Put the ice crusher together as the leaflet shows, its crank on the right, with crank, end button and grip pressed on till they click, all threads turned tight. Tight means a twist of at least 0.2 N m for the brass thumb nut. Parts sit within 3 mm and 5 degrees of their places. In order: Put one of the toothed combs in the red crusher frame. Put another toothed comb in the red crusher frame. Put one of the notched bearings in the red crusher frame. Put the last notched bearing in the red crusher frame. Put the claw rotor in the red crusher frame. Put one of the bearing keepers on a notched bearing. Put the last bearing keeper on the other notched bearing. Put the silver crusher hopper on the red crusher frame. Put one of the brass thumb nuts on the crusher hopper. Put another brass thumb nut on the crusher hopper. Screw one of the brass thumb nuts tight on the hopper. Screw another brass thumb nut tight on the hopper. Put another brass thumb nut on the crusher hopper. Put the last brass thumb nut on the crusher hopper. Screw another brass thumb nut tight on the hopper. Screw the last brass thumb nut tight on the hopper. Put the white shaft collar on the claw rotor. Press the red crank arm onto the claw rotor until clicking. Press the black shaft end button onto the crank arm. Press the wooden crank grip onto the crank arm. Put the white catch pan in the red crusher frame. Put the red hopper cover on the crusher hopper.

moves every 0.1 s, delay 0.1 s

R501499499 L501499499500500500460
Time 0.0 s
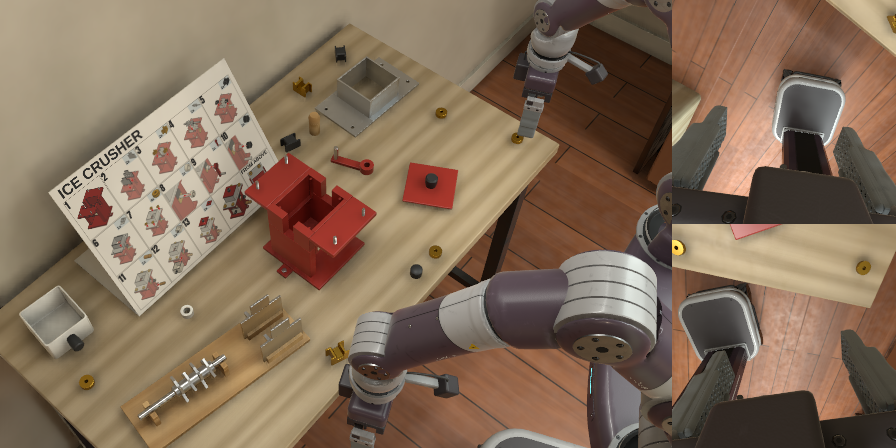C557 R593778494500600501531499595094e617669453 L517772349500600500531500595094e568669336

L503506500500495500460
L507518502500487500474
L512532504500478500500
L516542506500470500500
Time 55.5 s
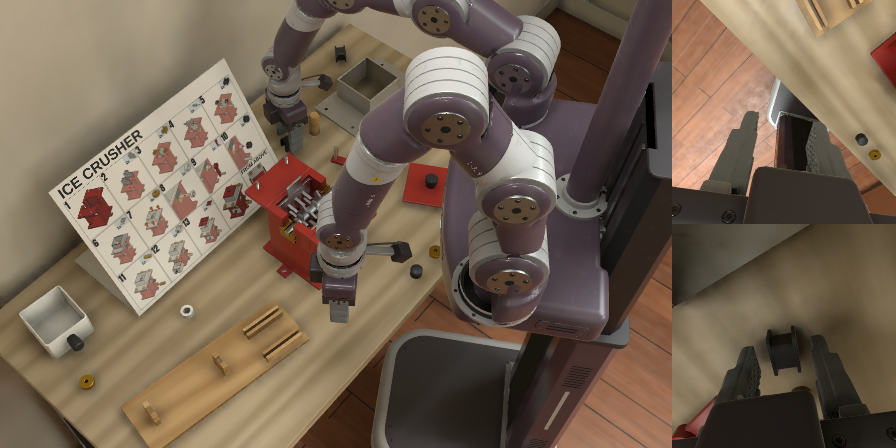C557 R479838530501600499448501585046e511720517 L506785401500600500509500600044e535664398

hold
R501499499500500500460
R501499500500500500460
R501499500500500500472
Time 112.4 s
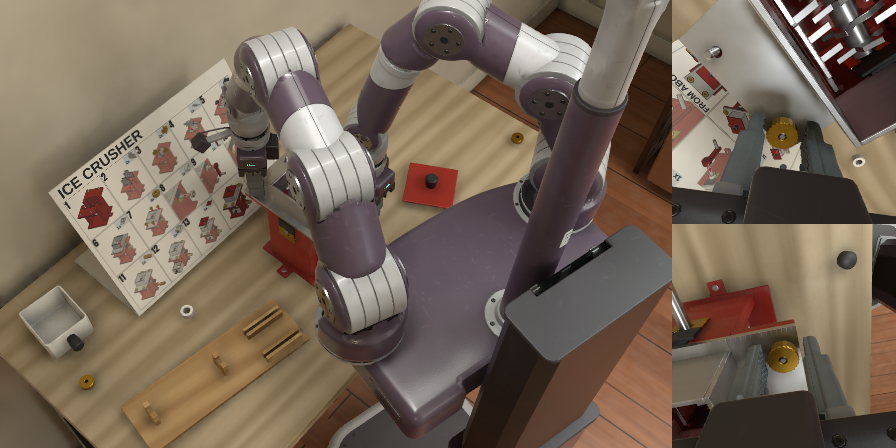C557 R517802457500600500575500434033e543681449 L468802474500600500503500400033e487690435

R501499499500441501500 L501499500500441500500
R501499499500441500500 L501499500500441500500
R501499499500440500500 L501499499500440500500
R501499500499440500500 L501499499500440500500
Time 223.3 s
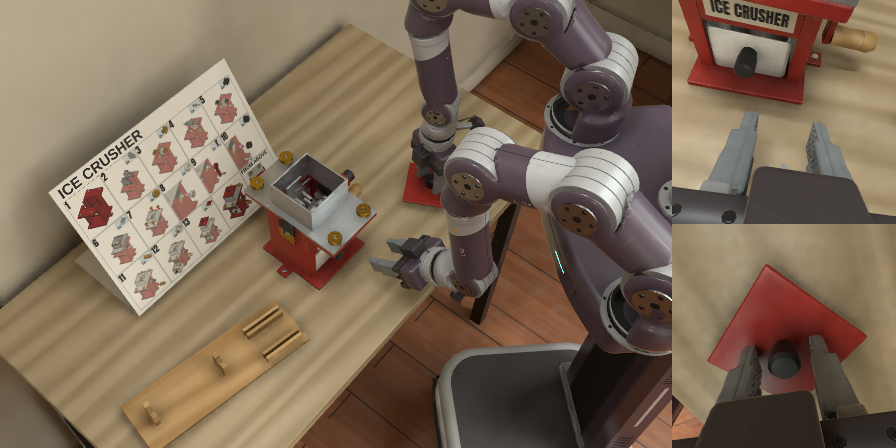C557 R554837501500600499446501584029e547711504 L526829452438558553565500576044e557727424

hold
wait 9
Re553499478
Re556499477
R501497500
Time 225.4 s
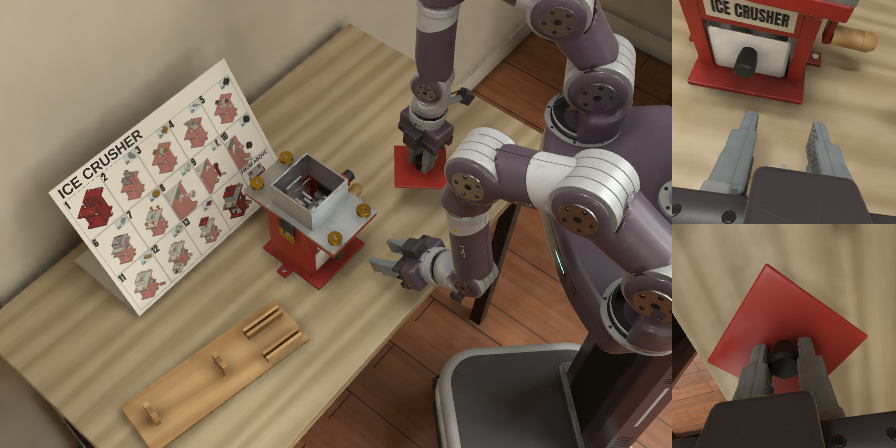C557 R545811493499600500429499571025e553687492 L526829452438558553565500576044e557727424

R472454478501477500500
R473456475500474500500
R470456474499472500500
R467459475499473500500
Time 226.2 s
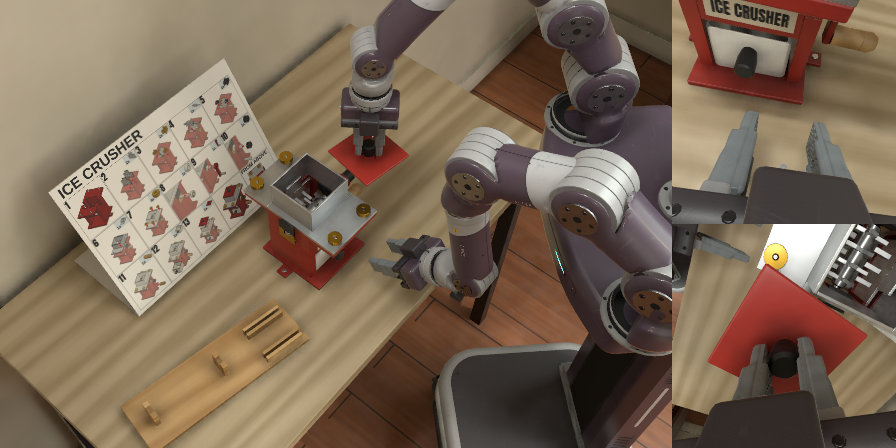C557 R517778474500600501400500503025e565670476 L526829452438558553565500576044e557727424

R484501492499492501500
R496500497500497501500
R501498499
hold
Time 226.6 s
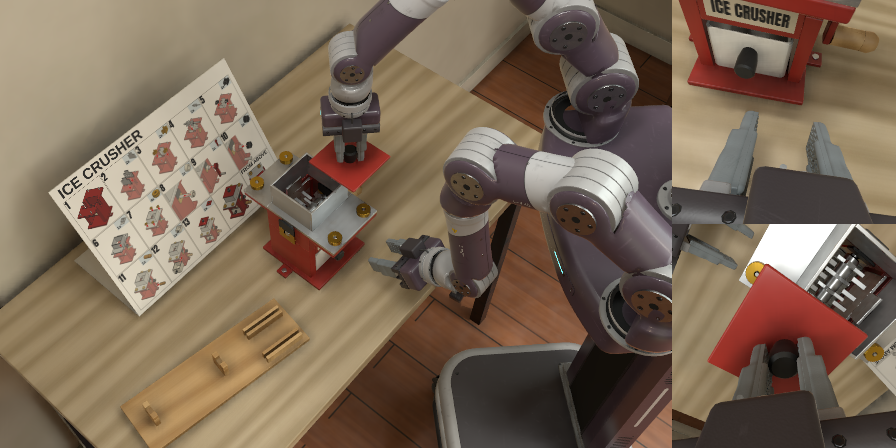C557 R511779471500600501400500493025e561673474 L526829452438558553565499576044e557727424

R501499499
hold
hold
hold
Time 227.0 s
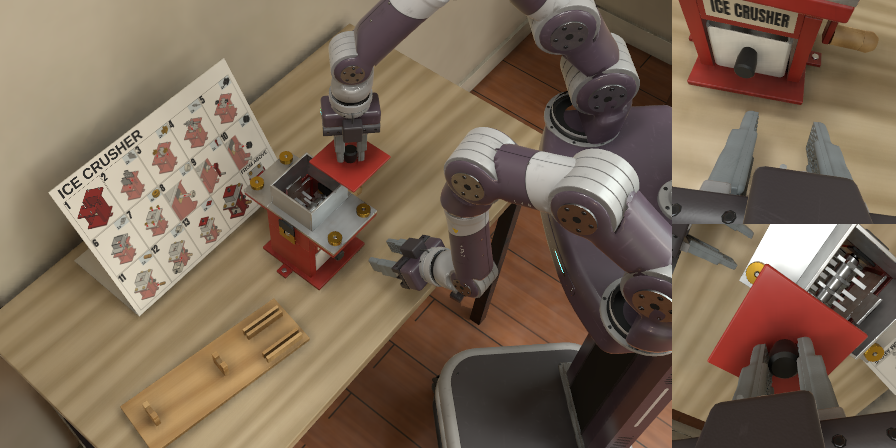C557 R511779471500600501400500493025e560673474 L526829452438558553565499576044e557727424

R491501496
R479503492
R469505489
R465507488
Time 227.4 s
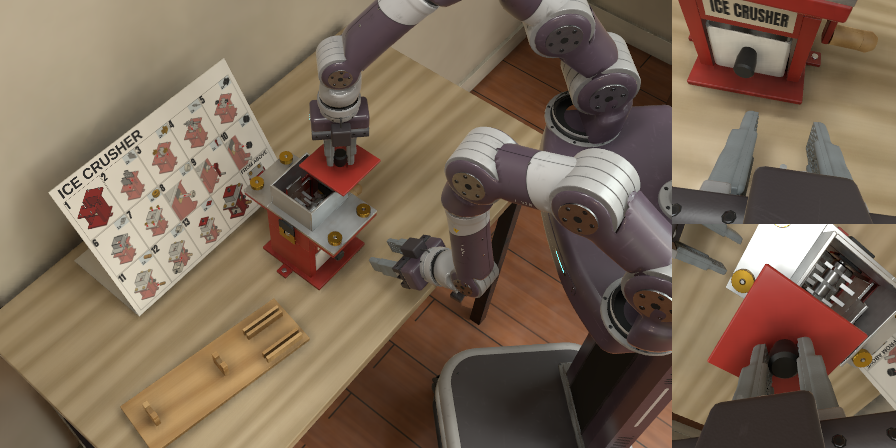C557 R505780469501600501400501493025e557676473 L526829452438558553565500576044e557727424

R469506490
R477504492500500501500
R489504495
R498506498
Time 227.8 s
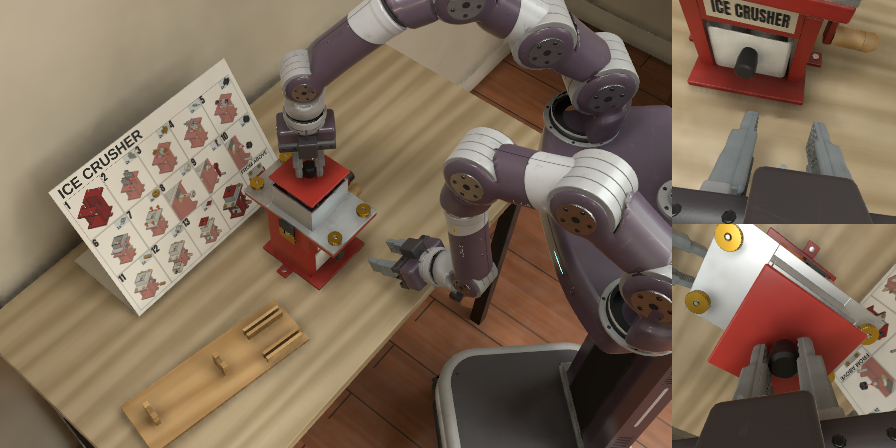C557 R492783465501600501400501493025e549685471 L526829452438558553565499576044e557727424

R501509499
R501510500
R501507500
hold
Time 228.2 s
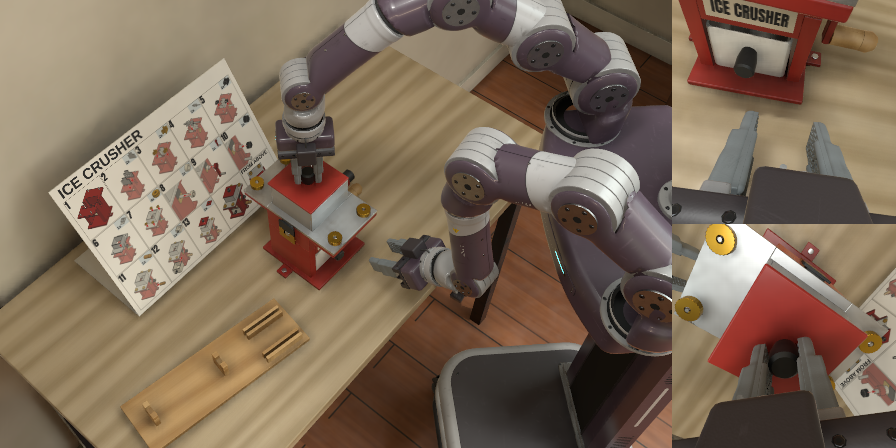C557 R492787465501600501400501493025e547687471 L526829452438558553565500576044e557727424

hold
R501502500500500500513
hold
R500500499
R501498499
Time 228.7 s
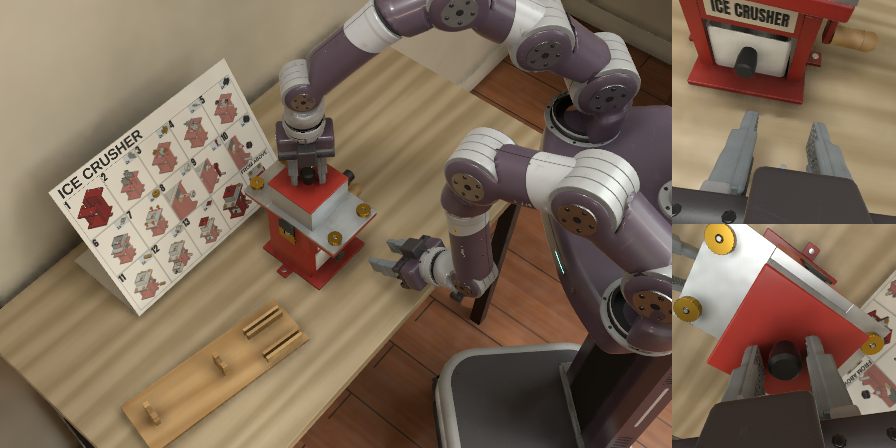C557 R492788465501600501400501493038e546688471 L526829452438558553565499576044e557727424

R502493499
R503483499
R507475495
R514472488
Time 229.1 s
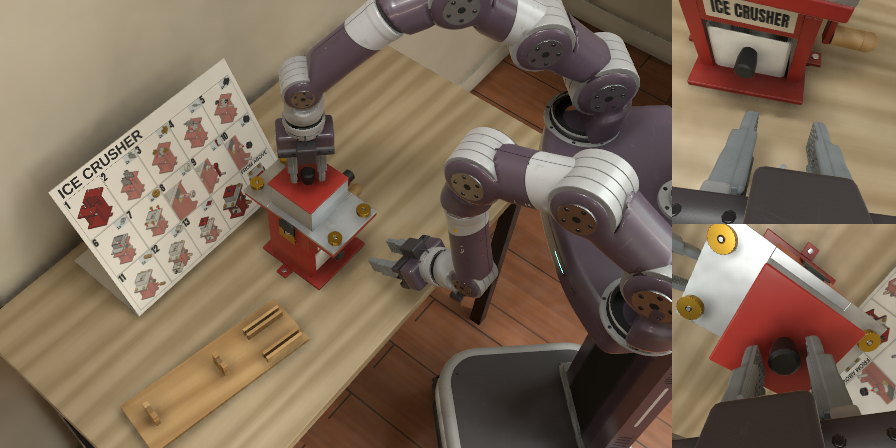C557 R492786465501600501400501493038e548686471 L526829452438558553565499576044e557727424

R518472485
R517474485
R513482489
hold
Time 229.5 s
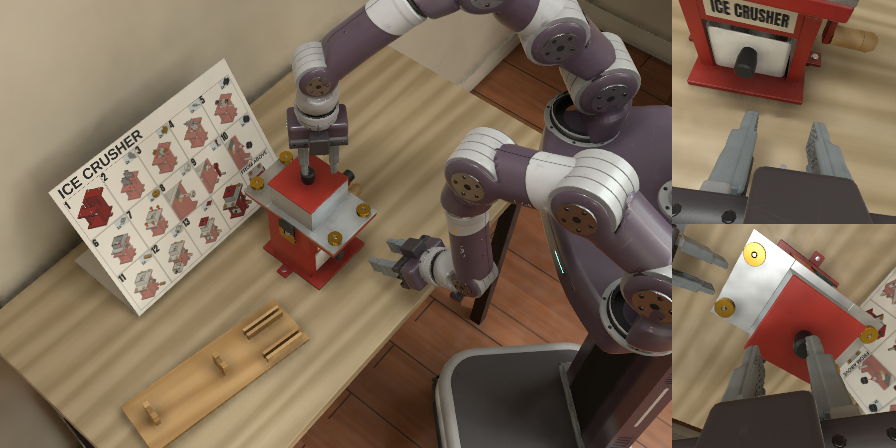C557 R498773460500600501400500493038e555678469 L526829452438558553565499576044e557727424

R502498499
hold
hold
hold
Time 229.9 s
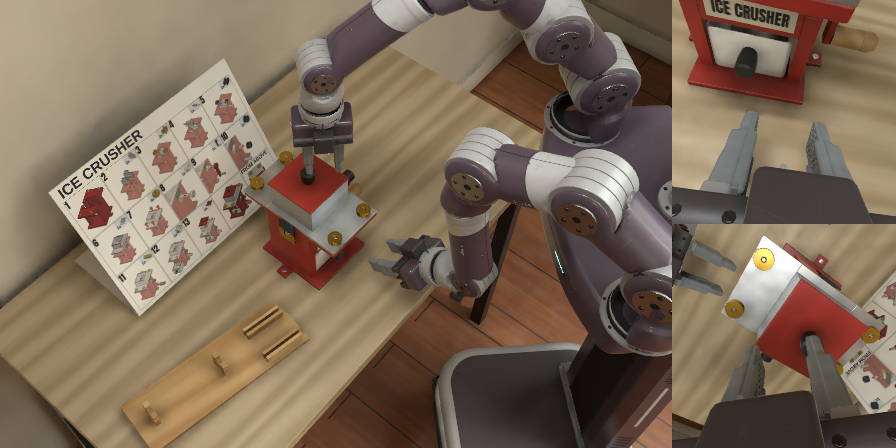C557 R499771459500600501400500493038e557677468 L526829452438558553565499576044e557727424

hold
hold
hold
hold
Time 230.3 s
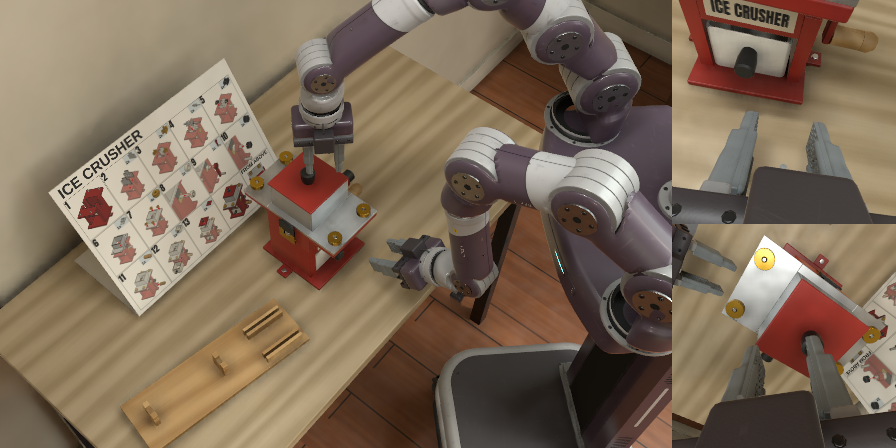C557 R499771459501600501400501493038e557677468 L526829452438558553565499576044e557727424

hold
hold
hold
hold
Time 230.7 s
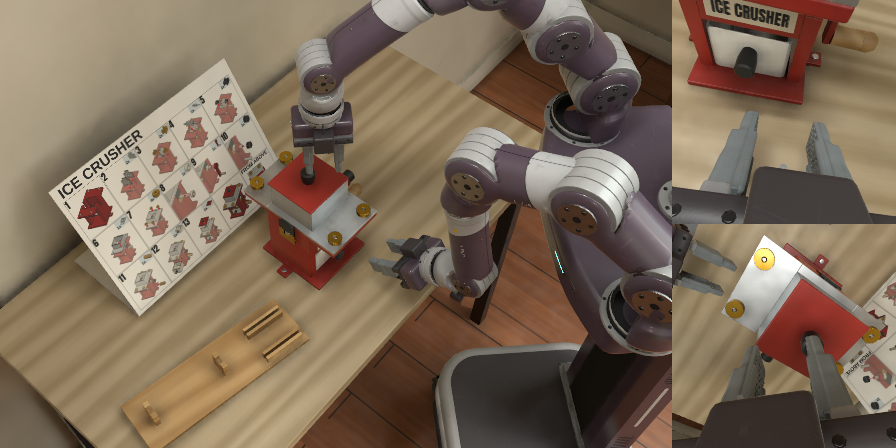C557 R499771459501600501400501493038e557677468 L526829452438558553565499576044e557727424

done
